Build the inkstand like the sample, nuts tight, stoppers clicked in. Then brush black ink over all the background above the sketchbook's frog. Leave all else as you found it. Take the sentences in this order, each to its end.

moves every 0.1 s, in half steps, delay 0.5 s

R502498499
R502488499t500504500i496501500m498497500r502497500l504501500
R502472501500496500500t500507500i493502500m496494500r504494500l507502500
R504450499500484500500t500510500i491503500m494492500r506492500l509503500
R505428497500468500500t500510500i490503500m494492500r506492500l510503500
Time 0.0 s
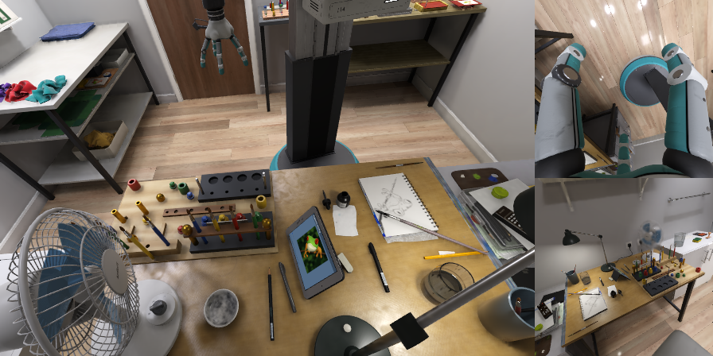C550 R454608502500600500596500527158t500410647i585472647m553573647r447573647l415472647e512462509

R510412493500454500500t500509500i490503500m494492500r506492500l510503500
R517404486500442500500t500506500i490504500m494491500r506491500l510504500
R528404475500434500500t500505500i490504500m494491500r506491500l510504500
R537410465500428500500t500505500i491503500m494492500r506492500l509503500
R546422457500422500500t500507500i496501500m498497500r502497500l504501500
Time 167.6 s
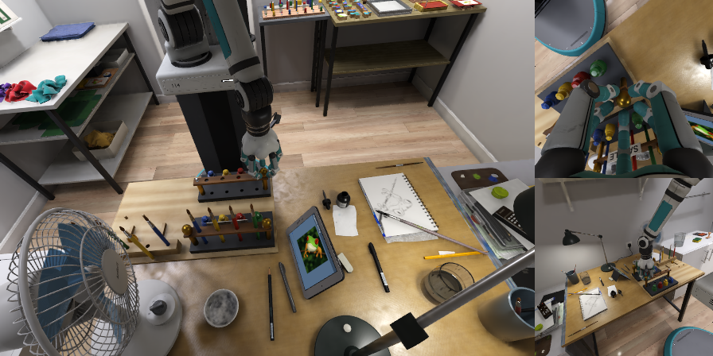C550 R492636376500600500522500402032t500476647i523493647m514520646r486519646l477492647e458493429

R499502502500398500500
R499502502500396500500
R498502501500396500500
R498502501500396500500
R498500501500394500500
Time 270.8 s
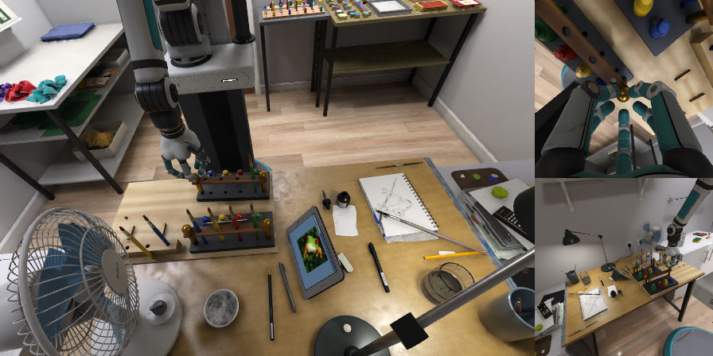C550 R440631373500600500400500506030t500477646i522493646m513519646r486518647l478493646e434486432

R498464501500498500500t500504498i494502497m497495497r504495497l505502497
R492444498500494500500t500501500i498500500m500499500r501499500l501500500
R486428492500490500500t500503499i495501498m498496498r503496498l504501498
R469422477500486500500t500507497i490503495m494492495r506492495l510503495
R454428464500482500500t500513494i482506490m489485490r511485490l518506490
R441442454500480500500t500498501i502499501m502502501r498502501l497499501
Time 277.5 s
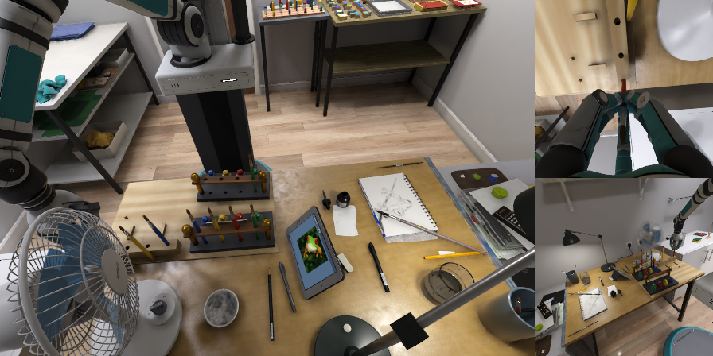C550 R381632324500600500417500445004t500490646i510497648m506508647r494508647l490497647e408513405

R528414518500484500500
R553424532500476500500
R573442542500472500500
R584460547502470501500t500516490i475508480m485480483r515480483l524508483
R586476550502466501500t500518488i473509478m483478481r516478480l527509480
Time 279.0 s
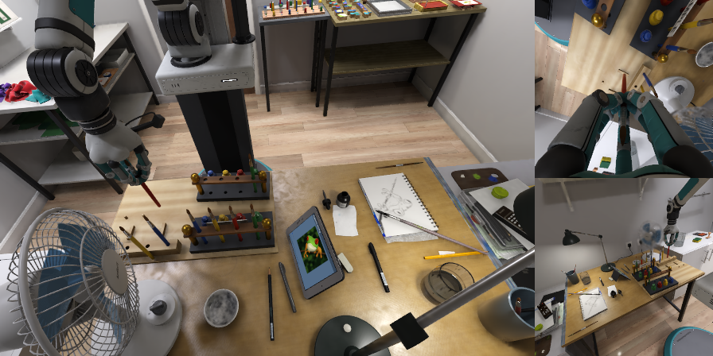C550 R423604347499600500464499407004t500490646i509497647m506508647r494508647l490497647e428486432

R587502552501466498500
R589502553501468498500
R586504550501472498500
R571506541501480498500
R553508532501486498500
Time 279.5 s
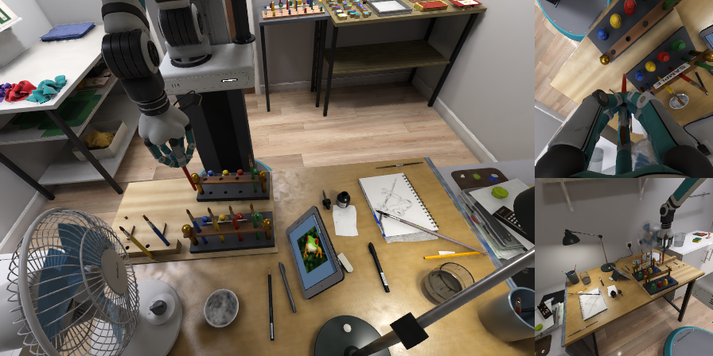C550 R446605360499600500498500400004t500490646i509497647m506508647r494508647l490497647e434482441

R529512521501492498500
R512516510501496498500
R501510502
hold
hold
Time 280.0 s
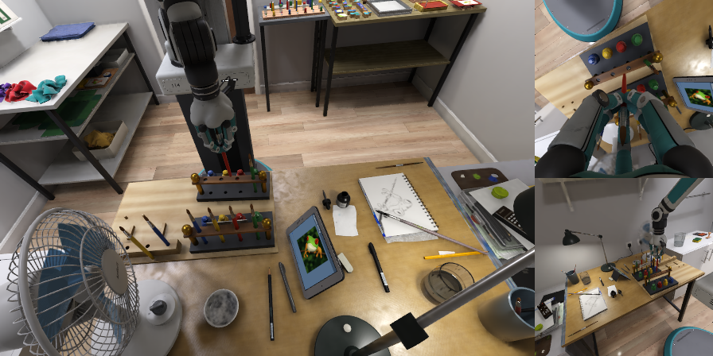C550 R469606372499600500524500403004t500490646i509498647m506508647r494508647l490497647e440481447

hold
hold
hold
R496500501
hold
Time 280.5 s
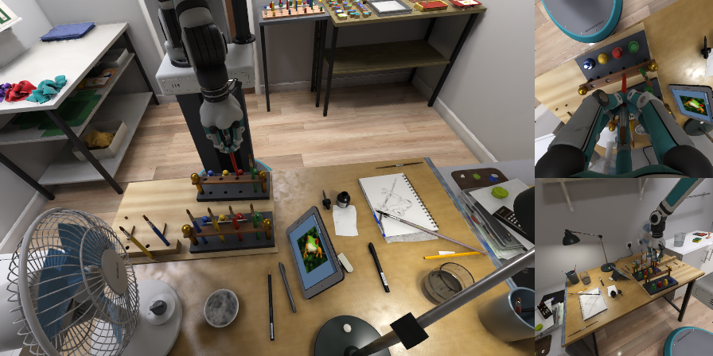C550 R472609374500600500527500404004t500490646i509498647m506508647r494508647l490497647e441481446

hold
hold
R499498502499500502500
R499502502497500503500i470509475m482478480r517476478l528509479
R499504502
R498506501498500501500
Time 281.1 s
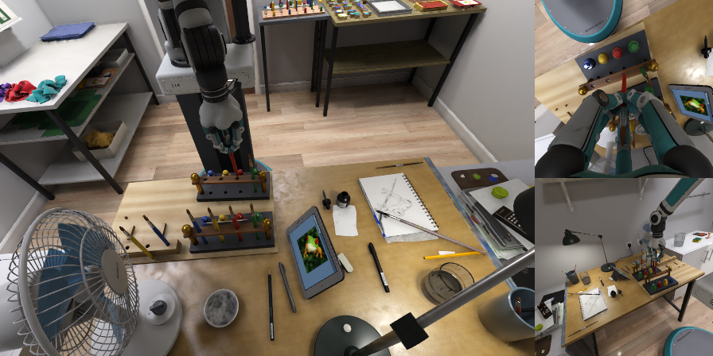C550 R471609374500600500527500404004t500490646i509497647m506508647r494508647l490497647e441481446

R498506501
R498506501
R497506503
R497508503
R499506502
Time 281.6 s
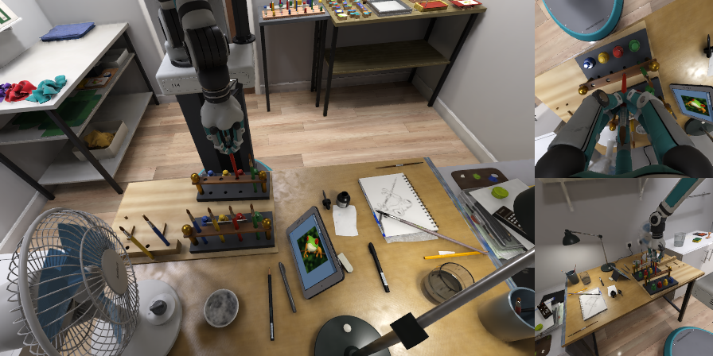C550 R472610374498600499526499404004t500490646i509497647m506508647r494508647l490497647e442481446

hold
hold
hold
R498512501
R498530501
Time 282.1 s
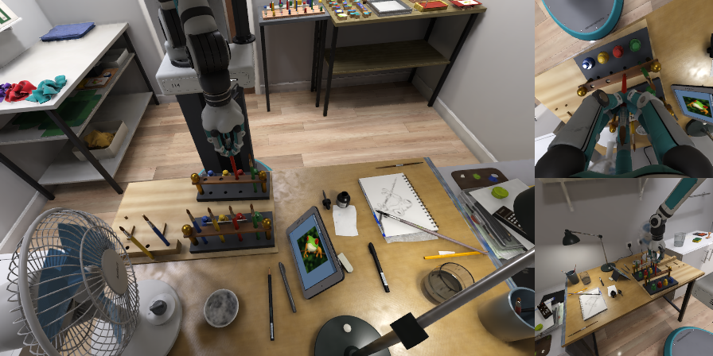C550 R471613374498600498526499404004t500490646i509498647m506508647r494508647l490497647e442482445

R497544503
R498548501
R498542501
R498530501
R497516503
Rt500520486r518477478l527510479
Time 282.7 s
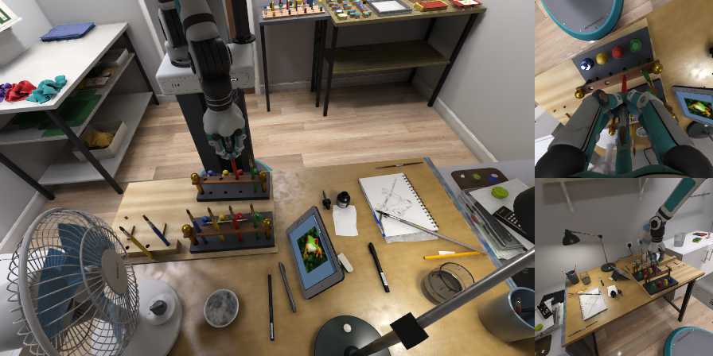C550 R472616374498600498526499404004t500490646i509498647m505508647r494508647l490497647e444483442

hold
hold
R499500502
R500502500
R500506500
